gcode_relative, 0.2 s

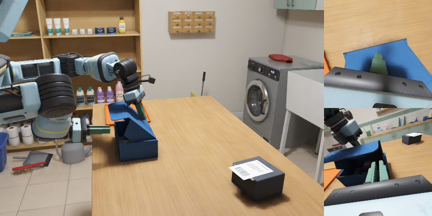R 507 33 128, 99 9 -13, 9 -100 -1, 9. L 656 131 128, 29 -14 -95, -40 -92 1, 0. Base. Camera 510 -982 573, 19 92 -34, 98 -20 0

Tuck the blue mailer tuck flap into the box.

T1 G91 G1 X-8.7 Y13.1 Z21.4 A-1.1 B3.5 C6.1 S0.3
